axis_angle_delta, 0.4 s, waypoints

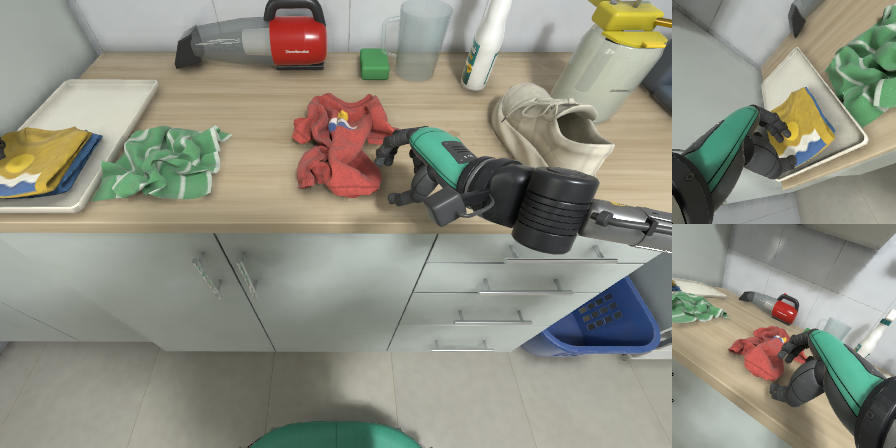R 470 -79 954, 34 42 -84, 87 20 45, 42, tips 15 18 124, 24 75 125, 6 76 125, -10 40 66, -22 39 59. L 488 520 969, 2 14 -99, -100 -8 -3, 28, tips 15 -25 124, 24 -69 125, 6 -69 125, -10 -40 66, -21 -39 59. Base. Head 0 46. Camera 132 0 1290, 60 0 -80, 0 -100 0

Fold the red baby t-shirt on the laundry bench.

right position: 0.0 0.0 0.0; thumb: 0.0 0.0 0.0; index: 0.0 0.0 0.0; middle: 0.0 0.0 0.0; ring: 0.0 0.0 0.0; little: 0.0 0.0 0.0
left position: 5.2 0.6 0.5; rotation: 0.82 0.48 -0.32 4.9; gripper: 4.0; thumb: 0.0 0.7 0.0; index: 0.0 -0.7 0.0; middle: 0.0 -0.7 0.0; ring: 0.0 0.0 0.1; little: 0.1 0.0 0.0
base: 0.0 0.0 0.0
